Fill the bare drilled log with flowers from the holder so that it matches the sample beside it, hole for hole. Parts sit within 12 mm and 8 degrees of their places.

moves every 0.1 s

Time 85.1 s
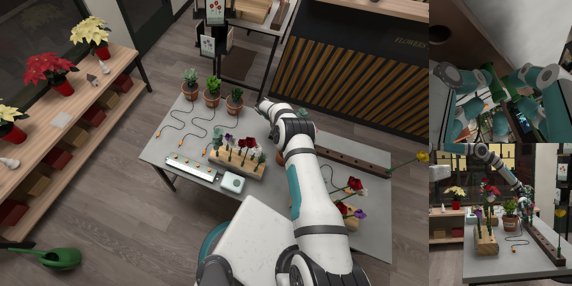C562 R605728385570568478565427480041t500471647i527491646m517523647r483523647l474492646e559620320

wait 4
R500498498
hold
hold
hold
Ri494502501l506502501
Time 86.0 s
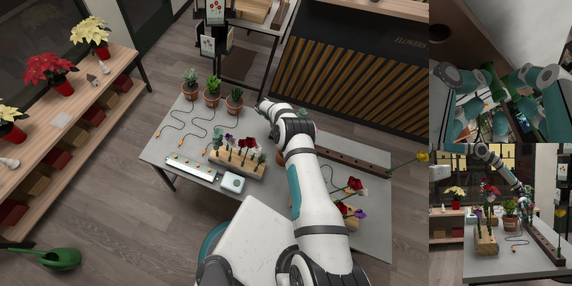C562 R605728385570568478565427480041t500471647i527491646m517523647r483523647l474492646e559620320

Ri491503498l509503498
Ri490503497l510503497
Ri488504495l511504495
Ri490503496l510503496
Ri490503496l509503496
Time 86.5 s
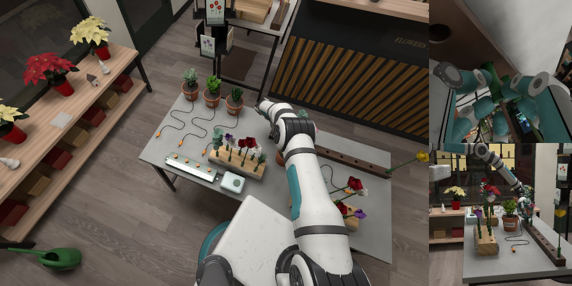C562 R605728385570568478565427480041t500471647i514496643m517523647r483523647l486496643e559620320

Ri490503495l509502496
Ri490503495l510502496
hold
Rl510501495
Ri491501495
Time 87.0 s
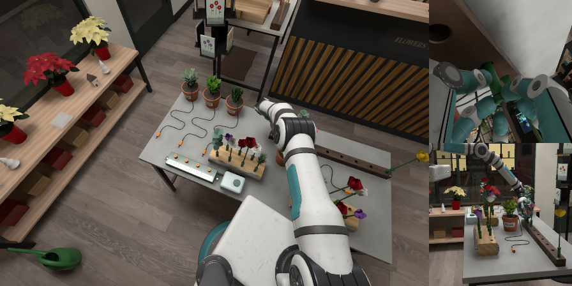C562 R605728385570568478565427480041t500471647i513497643m517523647r483523647l487498644e559620320

hold
R500497498
R500490498
R500481499
R501471500500497500500
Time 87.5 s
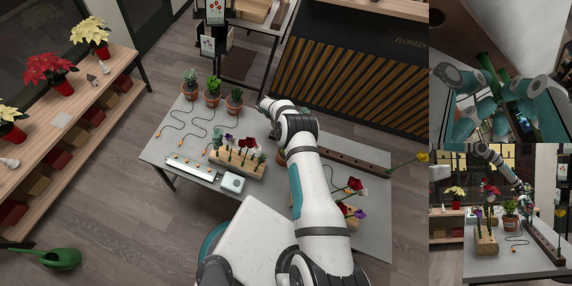C562 R605723385570568479565427481041t500471647i513497643m517523647r483523647l488498643e559616320

R501467501500494500500
R501469504500488500500
R501474505500484500500
R502477506500482500500
R503479506500481500500
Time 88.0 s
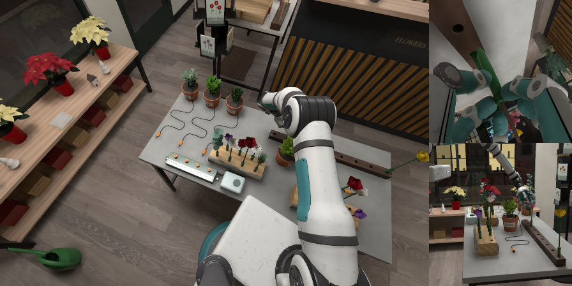C562 R606709389573568498568427499041t500471647i513497643m517523647r483523647l488498643e559596318

R503480503500482500500
R503480499500483500500
R504479493500483500500
R505478489500482500500
R506476483500481500500
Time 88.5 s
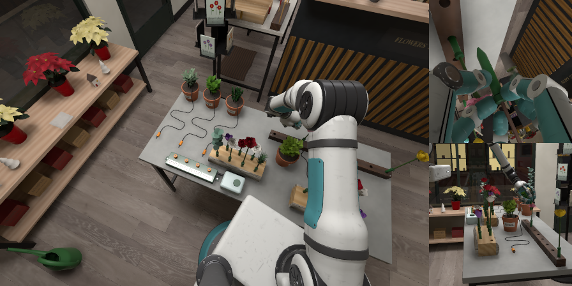C562 R608698388570568522564426521041t500471647i512497643m517523647r483523647l488498643e561577311

R507475477500481500500
R508473470500481501500
R509473465499482501500
R513473462499483500500
R517473461500484500500
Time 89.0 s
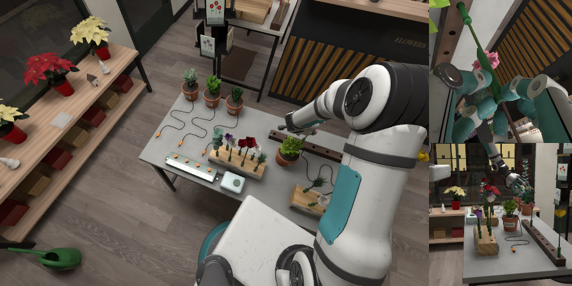C562 R613684372558568544554427542041t500471647i512497643m517523647r483523647l488498643e567555296

R521473459500486500500
R525474458500488500500
R528475458500490500500
R530476459499492500500
R531477460499493499500
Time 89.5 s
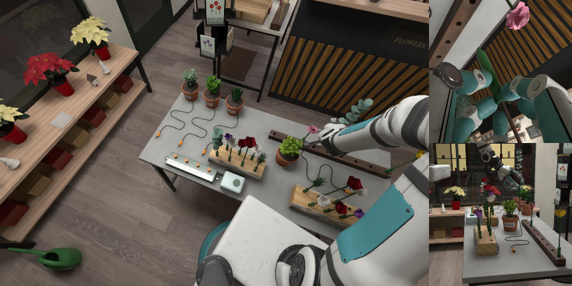C562 R627671351548569554545428552041t500471647i512497643m517523647r483523647l488498643e575539274

R532479461500494499500
R531481464500495500500
R528484467500496500500
R526486470500496500500
R524488472499496500500
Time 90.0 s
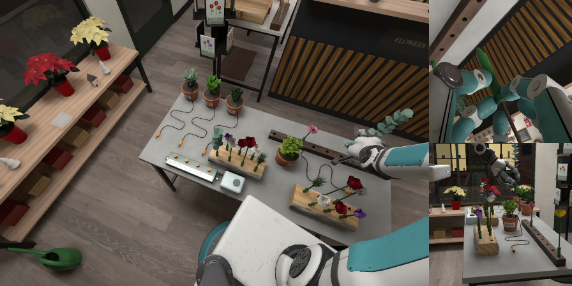C562 R642662333543569558540428556041t500471647i512497643m517523647r483523647l488498643e578533257

R523490474499497499500
R523492475500497499500
R524494475500496500500
R526497473500495500500
R529504470500494500500
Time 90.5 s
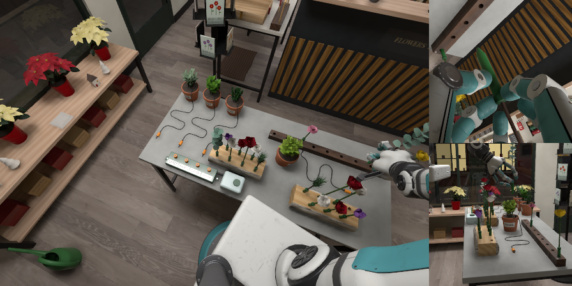C562 R655660320539569561536428559041t500471647i512497643m517523647r483523647l488498643e582532250

R532512467499493500500
R532523467499490500500
R528533469499488500500
R521542473499487499500
R515546477500486499500
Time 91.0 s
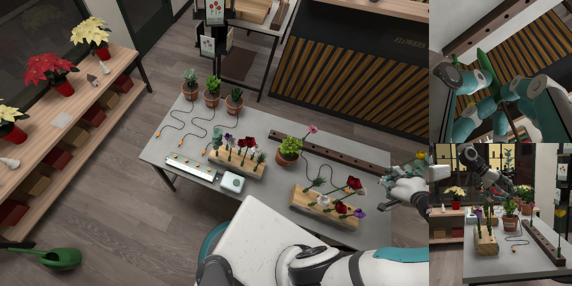C562 R669677304526570567522428566041t500471647i512497643m517523647r483523647l488498643e603542248

R509545480500484500500
R505540482499482500500
R501532484499481499500
R498525486500481499500
R496519488500481500500
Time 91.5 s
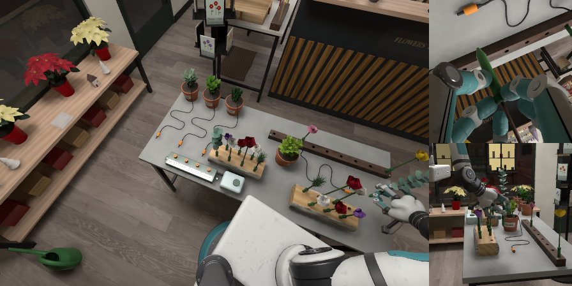C562 R670695296502570571498429570041t500471647i512497643m517523647r483523647l488498643e623559244

R496516489499481500500
R496513490499481500500
R494511490500481500500
R494509490500481500500
R494508490500481500500
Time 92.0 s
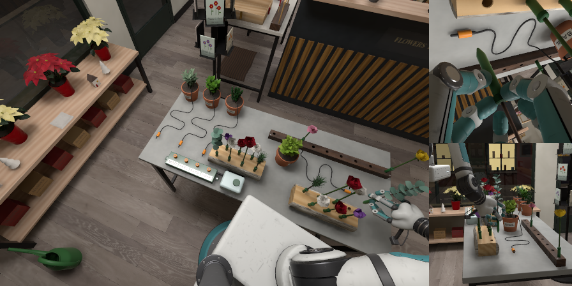C562 R667702291477570567474429565041t500471647i512497643m517523647r483523647l488498643e631569242

R494508491500481499500
R493508491500481499500
R493508492499481500500
R493509492499482500500
R494509493500484500500
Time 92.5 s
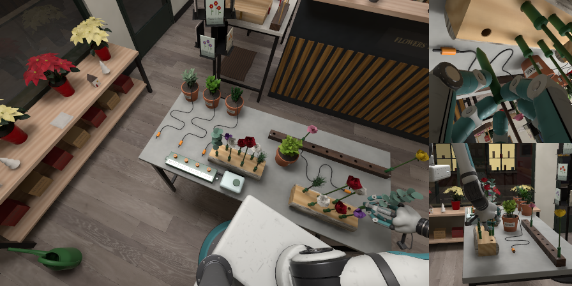C562 R663707286456571555453430553041t500471647i512497643m517523647r483523647l488498643e635577243

R495508493500486500500
R496508495500489500500
R496507497500492500500
R497504498
hold
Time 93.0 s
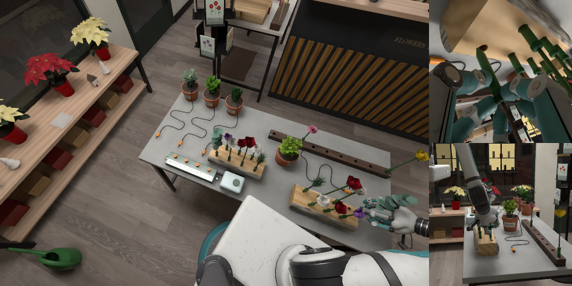C562 R662711284448571548446429545041t500471647i512497643m517523647r483523647l488498643e637583245

hold
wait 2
R498499501
hold
R498499501
hold
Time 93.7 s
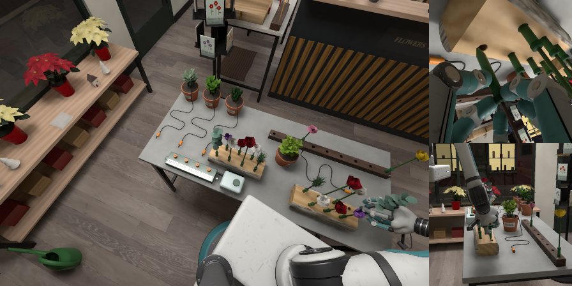C562 R661711284448571548446429545041t500471647i512497643m517523647r483523647l488498643e637582245

hold
R495500502
R491501504499500501500
R490505509
R491509511500500501500
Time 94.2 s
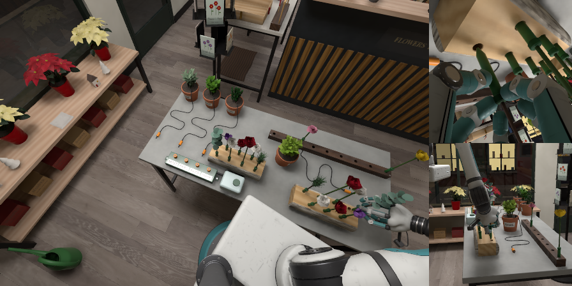C562 R659712286447571547446429546041t500471647i512497643m517523647r483523647l488498643e637582247

R494512507
R498513502
R500513499
R500514498
R499512498
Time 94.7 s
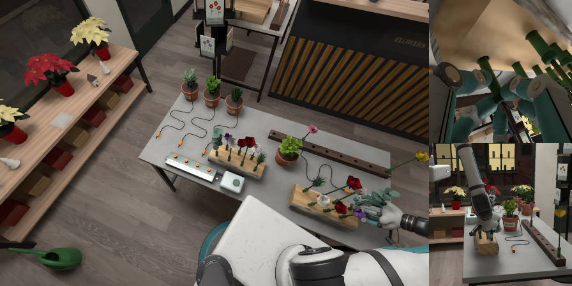C562 R658720288447570547447429546041t500471647i512497643m517523647r483523647l488498643e639589248

R499509499
R500504500
hold
hold
R498499499
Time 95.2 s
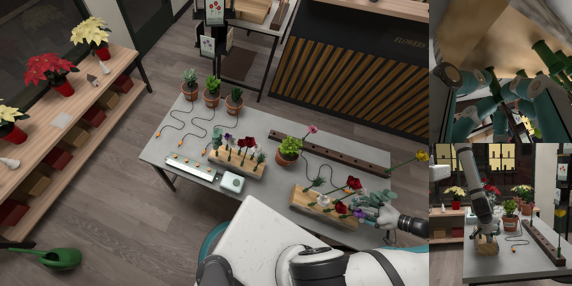C562 R658722288447570548447429546041t500471647i512497643m517523647r483523647l488498643e640591248

Ri493501496l506500496
Ri498500499l502500499
Ri501500500l499500500
Rt500499500m501501500r499501500
Rt500498500i501500500
Ri501499500m501502500r499502500l499499500
Rm501501500r499501500
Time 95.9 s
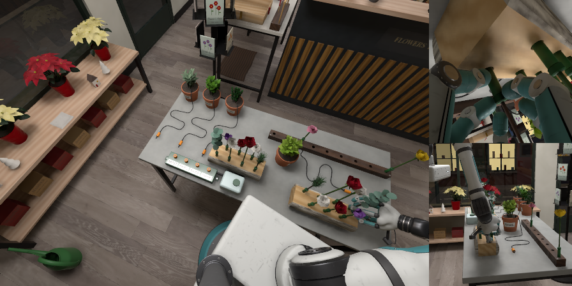C562 R658722288447570548447429546044t500470647i515496644m517524647r483524647l486497643e640591248

R500499499l499499500
R505497495t500497500i505498500m502503500r498503500l495498500
R512495489t500494500i514495502m504506500r496506500l486495502
R519493481500501500500t500491500i520493503m506508500r494508500l480492503
R525491475500504499500t500490500i521493503m507509500r493509500l479492503
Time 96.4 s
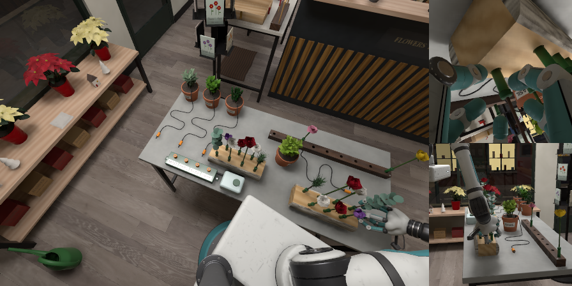C562 R664721282448570548447429547058t500463647i529491646m522530647r478530647l472492645e640592245

R525492475499509499500t500489500i518494502m507510500r493510500l481493502
R521493478499515499500t500489500i515495501m507510500r493510500l484494501
R516492484498518498500t500489499i513495500m507510500r493510500l486495500
R512491489497518498500t500489500i513495500m507510500r493510500l487496500
R510489494497518498500t500488500i512496500m507510500r493510500l488496500
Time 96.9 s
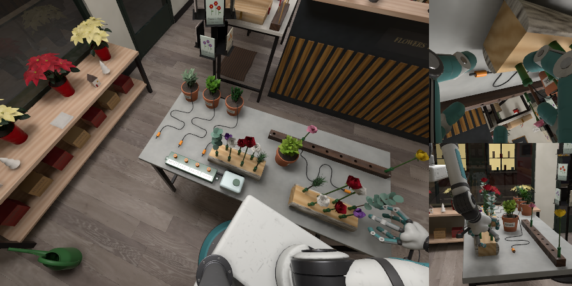C562 R675717273465573558461432562092t500446647i550484647m532544647r468544647l450484647e640587236

R509488496497518498500t500488500i512496500m507510500r493510500l488496500
R510486497497518498500t500488500i512496500m507510500r493510500l488496500
R510485497497518499500t500490500i511496500m507509500r493509500l489496500
R511483498496518499500m504506500r496506500
R512481498496518499500m502503500r498503500
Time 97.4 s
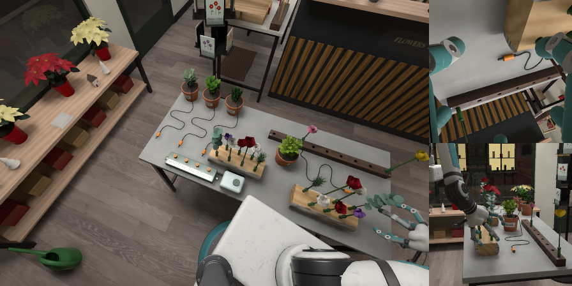C562 R682709272487578562484437576123t500431647i565479647m541556647r459556647l435479647e635576233

R514479498496517499500
R515478498495517500500
R515479498495515500500
R513482498496512500500
R510486499496509500500
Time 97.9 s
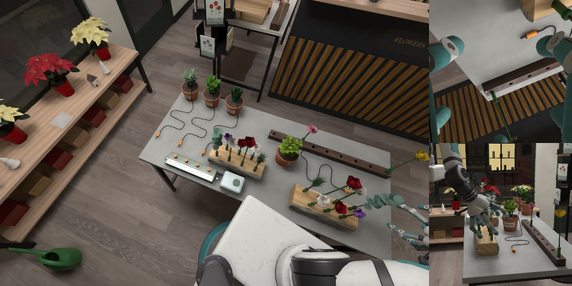C562 R691699271504583556505444582123t500431647i566478647m541556647r459556647l434478647e629566234

R507489499497507500500
hold
R500497500
hold
hold
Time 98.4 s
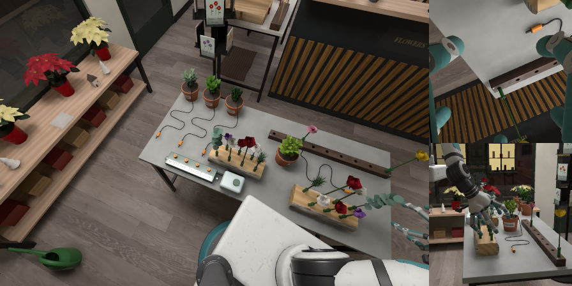C562 R693697271506584554509445583123t500431647i566478647m541556647r459556647l434478647e628563235

hold
hold
hold
hold
hold
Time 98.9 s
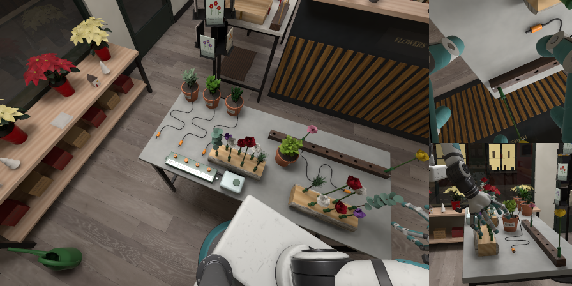C562 R693697271506584554509445583123t500431647i566478647m541556647r459556647l434478647e628563235

done
